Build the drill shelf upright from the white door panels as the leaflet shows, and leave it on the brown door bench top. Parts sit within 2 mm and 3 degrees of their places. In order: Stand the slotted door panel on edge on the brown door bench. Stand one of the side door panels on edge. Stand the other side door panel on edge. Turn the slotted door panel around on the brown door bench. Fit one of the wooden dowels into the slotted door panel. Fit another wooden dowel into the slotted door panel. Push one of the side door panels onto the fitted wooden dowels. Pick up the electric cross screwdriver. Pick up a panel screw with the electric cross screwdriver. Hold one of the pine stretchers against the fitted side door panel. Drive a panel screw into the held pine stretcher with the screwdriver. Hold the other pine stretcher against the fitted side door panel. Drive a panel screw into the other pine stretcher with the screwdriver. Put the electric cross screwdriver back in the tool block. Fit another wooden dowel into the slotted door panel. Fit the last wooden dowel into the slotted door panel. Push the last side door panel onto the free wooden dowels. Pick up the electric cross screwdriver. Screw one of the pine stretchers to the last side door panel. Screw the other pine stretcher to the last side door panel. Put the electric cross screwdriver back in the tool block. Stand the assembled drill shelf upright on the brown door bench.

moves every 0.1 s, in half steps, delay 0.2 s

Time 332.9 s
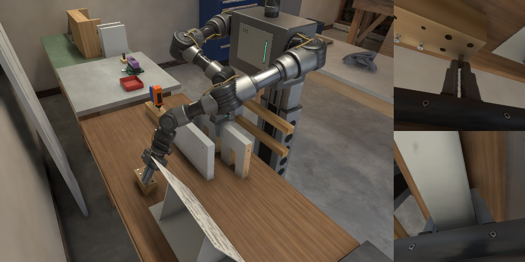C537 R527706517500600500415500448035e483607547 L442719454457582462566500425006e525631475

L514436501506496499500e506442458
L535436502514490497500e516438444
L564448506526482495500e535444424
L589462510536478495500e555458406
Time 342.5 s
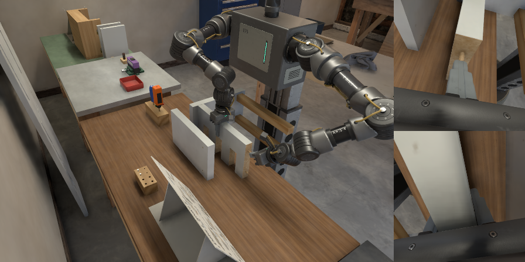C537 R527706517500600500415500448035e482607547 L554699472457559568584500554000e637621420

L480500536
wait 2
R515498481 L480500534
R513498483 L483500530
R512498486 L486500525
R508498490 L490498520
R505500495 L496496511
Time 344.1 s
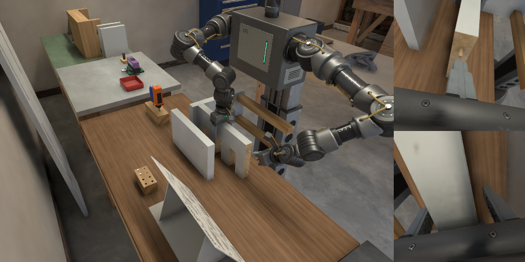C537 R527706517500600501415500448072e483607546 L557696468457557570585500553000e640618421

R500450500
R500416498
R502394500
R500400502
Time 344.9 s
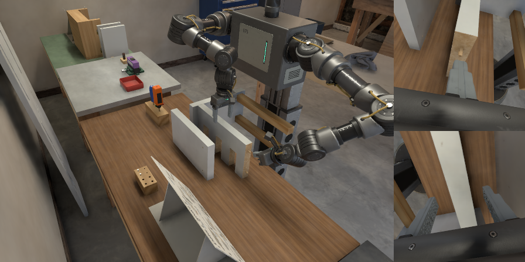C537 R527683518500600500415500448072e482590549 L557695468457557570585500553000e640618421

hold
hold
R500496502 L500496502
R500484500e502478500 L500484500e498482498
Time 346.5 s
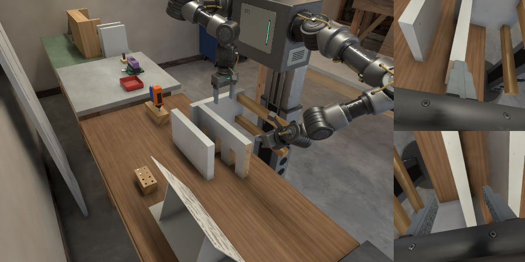C537 R527659518500600501415500448072e482566549 L557673468457557570585500552000e641596421

hold
R500498502
hold
R491496508498496500500 L493498507498500498500
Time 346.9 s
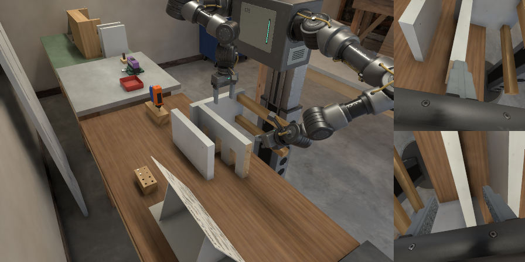C537 R527659517500600501415500448072e482566549 L557673468457557570585500553000e640596421

R478492514498494500500 L480498514493500497500
R457486531494488499500 L459500530488502492500
R436478547491482498500 L438500546481502487500
R414472563487474496500 L415498559475500484500
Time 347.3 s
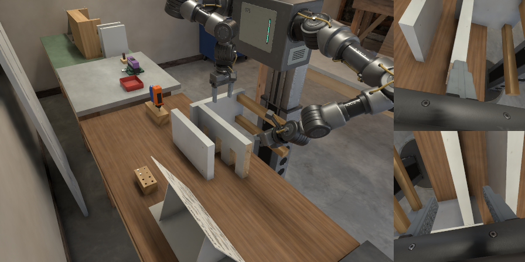C537 R525658519499600499416499445072e480565551 L555673470458560568585500553000e639596421

R400466574485470497500 L401496570470500481510e358528480
R395464579485468497500 L394496575468500480500e319520488
R393462579485468497500 L393496577465500478532
R395464579486468499500 L396496575465500478500
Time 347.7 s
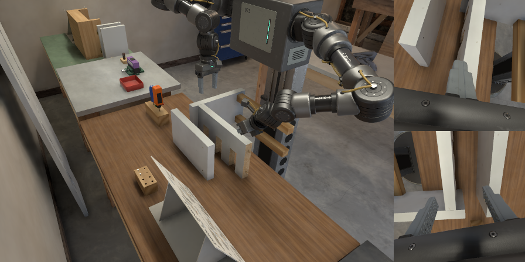C537 R508652532502600490428495431072e464561570 L538673482466575557585500552002e620602417

R397462579486468499500e451492684 L396494575466500480530
R397462581486468499500e472496684 L396494573466500480500
R397462581485468497500e489504681 L396494575466500480529
R397462581485468497500e504510672 L396494577467500478500e305442631
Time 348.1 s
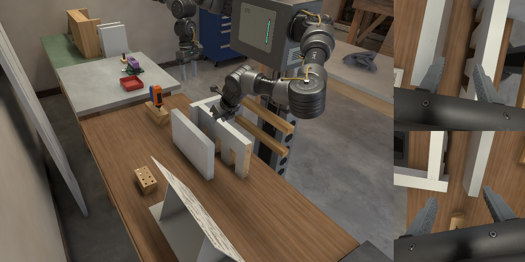C537 R487645548507598481445488418072e451559606 L517673497477590537585500552053e576602423

R395464579485468497500e517512654 L398494576467500478509e325422653
R400466576486468499500 L403492569468500480500e354418662
R413468567487472498500 L416492563472500483500e388418662
R432472551490478500500 L434492549477500488500e422430639
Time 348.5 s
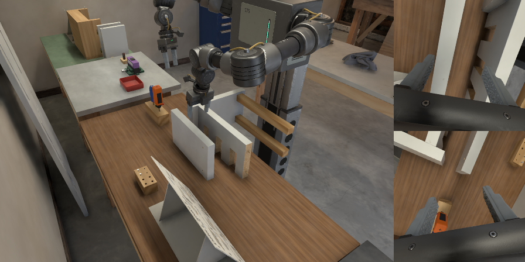C537 R466637564514595473464479409072e452561641 L496672512492598515585499552077e537591448

R453480533492484501500 L453492531484502493500e453450605
R475492519496490501500 L474500515491502496500
L489498504
hold
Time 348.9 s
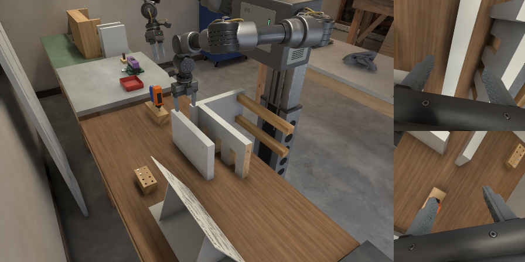C537 R453633575519593468477473407072e456562656 L484671522500600501586499552077e521577476

R502500498
hold
L502502500
L507510493
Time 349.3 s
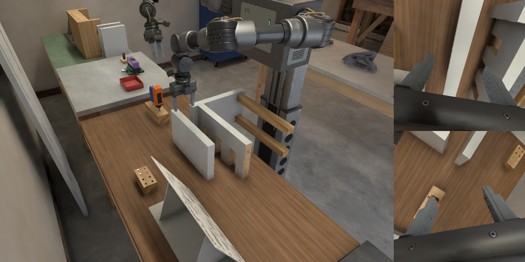C537 R453632575519593468478473406072e456562656 L483671522500600500586500551077e519577480

L513522483
L523542469
L529560460
L531578458
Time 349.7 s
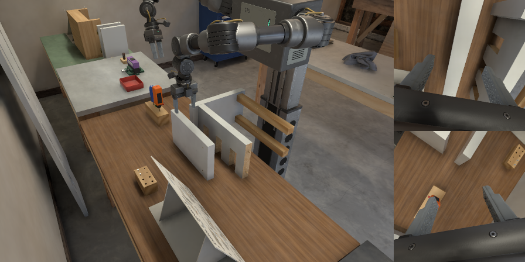C537 R453632575519593468478473406072e456562657 L484673520500600500586500551077e520578478

L527588462
L518592474e508558490
L510588488
L503574495
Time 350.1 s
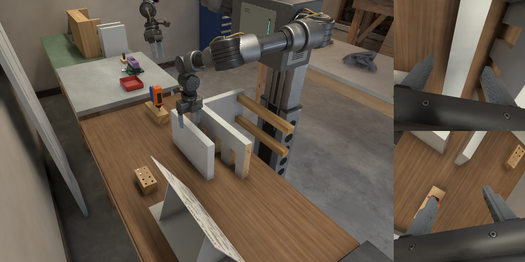C537 R453632575519593468478473406072e456562657 L490690512501600500586499551077e523588471

L502556500
L500534500
L502520500
hold
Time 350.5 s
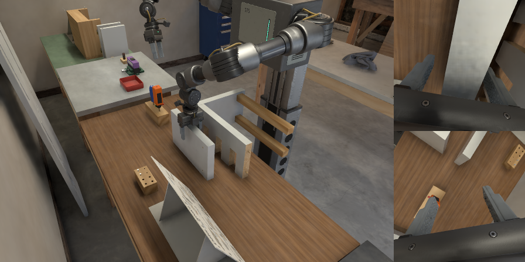C537 R453632575519593468478473406072e456562656 L491704511501600500586499551077e524599472

hold
L500500500
hold
L500500500498498500460
L500500500498498500460
L500500500500500500460
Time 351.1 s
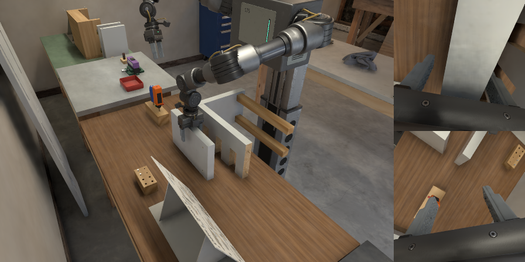C537 R453632575519593468478473406072e456562656 L491705511500600500586500551077e524601473

L500500500500500500460
L502500500500500500460
L502500500500500500463
hold
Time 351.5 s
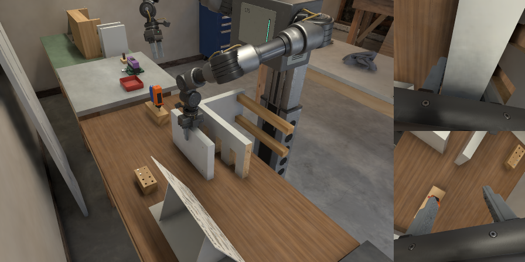C537 R453632575519593468478473406072e456562656 L491705511500600500585500552037e524601473

hold
hold
hold
hold
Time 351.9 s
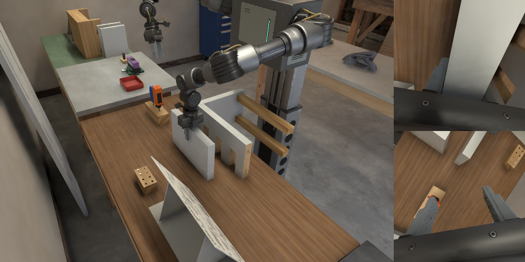C537 R453632575519593468478473406072e456562656 L491705510500600500586500552035e524601473

hold
L502494502
L502486502
L500468500
L498446500
L498426500500500502500
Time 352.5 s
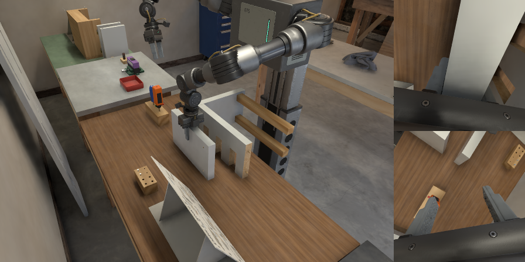C537 R452633575519593468478473406072e456562656 L491705511501600500585500552035e524601473

L501412504
Re500502500 L500422500e500446488
Re500502500 L500442500e499460494
L500470500e501472496
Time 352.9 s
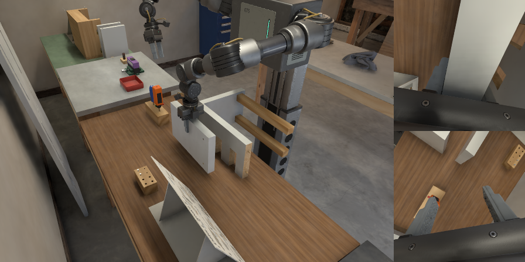C537 R452632575519593468478473406072e456562656 L491694510500600500585500552035e524593470

hold
hold
hold
hold
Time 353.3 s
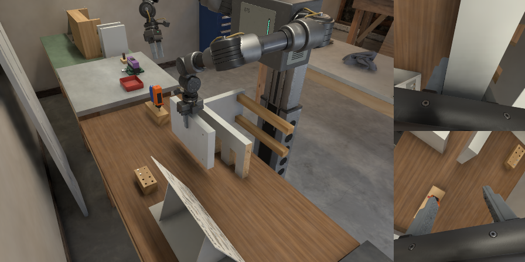C537 R452632575519593468478473406072e456562656 L490688510500600500585500552035e524588469

hold
R509506494502506498500 L506474499500496500500
R515514485502514498500 L511456494500492500500
R525528471503526495500 L515428485500484500500
R533540459505536493503 L522404477500478500500
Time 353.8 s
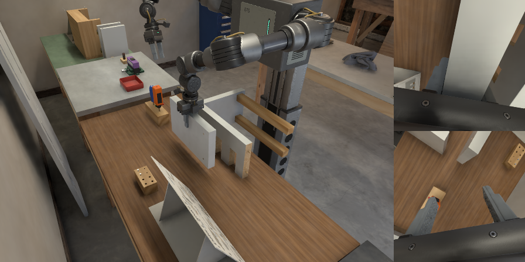C537 R453633574519593468476473407072e456562656 L491687510500600500585500553035e524587469

R541550446506544489500 L525382473500472500500e527416460
R547556438506550489500 L531374470500468500500e534394463
R549560438504554489500 L534382467500464500500e538400466
R549560438504556489500 L538398464498460500500e544408465
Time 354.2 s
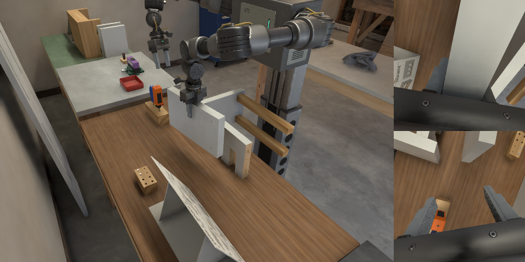C537 R459642565517593467450479416075e453566650 L495668506501600500574499567035e527576462

R550562440506556487500 L541426460500454500500e546428465
R549560438506554487500 L544448455500450500500e547450460
R549562438506554487500 L550468452500448500500e548474454
R547562436506554489500 L552476450500446500500e550484454
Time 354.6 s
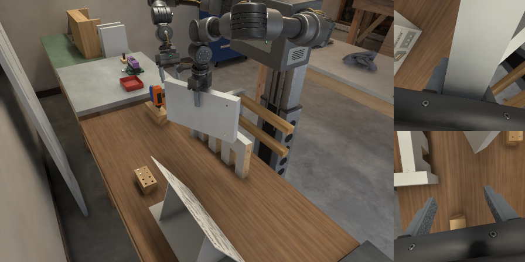C537 R468655552512593466421488440075e448573636 L502651498500600500550500587035e535559455

R542556443506550489500 L552478450500446500500e552490453
R538546454504542491500 L550476452500446498500e553490455
R529534468503532493500 L547476457500452498500e551490460
R519522480501520496500 L538478466500460500500e545490469
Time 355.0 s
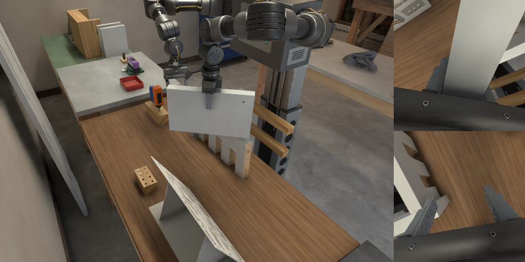C537 R477667539507594466404497472075e447582618 L512648487500600500513500599035e545556445

R509510492500510498500 L528482476500472500500e533492480
R504502499 L518484486500482500500e522492488
Le511490496
hold
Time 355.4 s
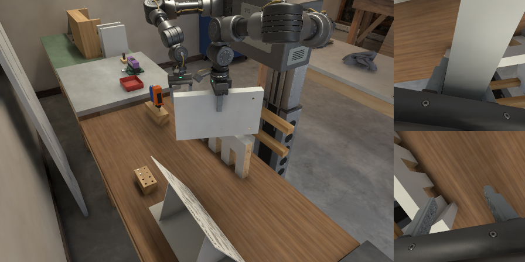C537 R480671535505594467401500484075e448586609 L519646480501600500486500599035e554556437

hold
L502490502
hold
hold
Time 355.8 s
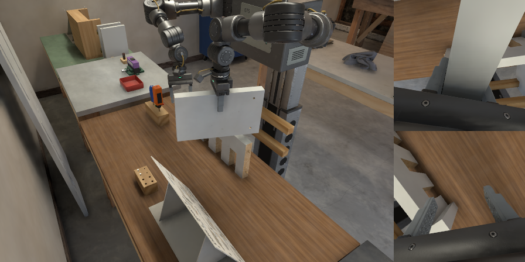C537 R480671535506594466401500484075e448586609 L519646480501600500485500599035e555555437

hold
R503498504 L503488504
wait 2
R502498502
hold
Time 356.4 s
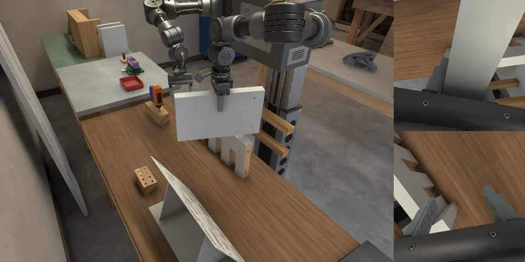C537 R480671535506594466401500484075e448586609 L519646480501600500485500599035e556555436

hold
B498500504
B492500515
B483500532
L511488502 B475499547
R513494502 B468498560
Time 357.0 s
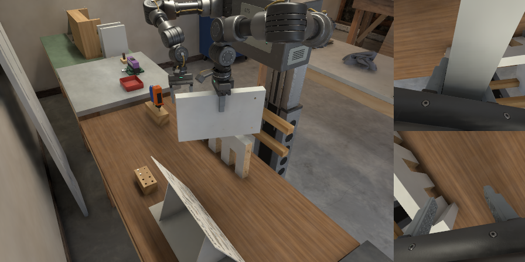C537 R481671534506594466402500482075e448586608 L521646479501600500483500599035e559555437

L516486501500498500500 B465498565
R506496501 L509488502 B463498567
B464498565
R497500505 B468498558
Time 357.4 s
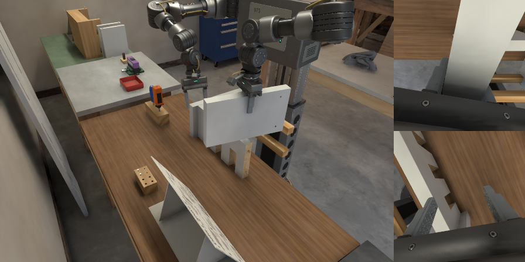C537 R501671524512594468406500466075e455586591 L550646476501600501466500594035e594555441

B474499547
L496490503 B482499532
R494502501 B490500517
L492492500
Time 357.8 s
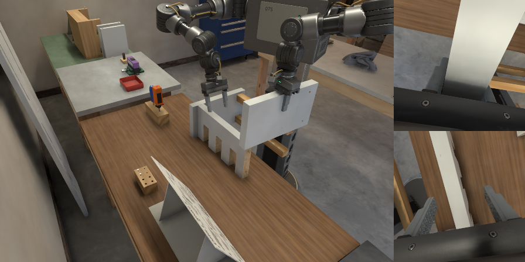C537 R524671517517594471413500450075e466586574 L580646480501600501450500586035e629555452

R492502501
L492490501
hold
hold
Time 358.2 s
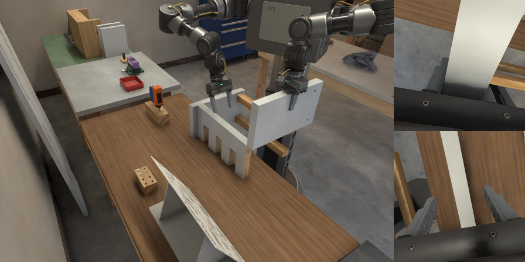C537 R527671516518594471415500447075e468586572 L584646481501600501447500585035e634555454

hold
hold
hold
L498492502
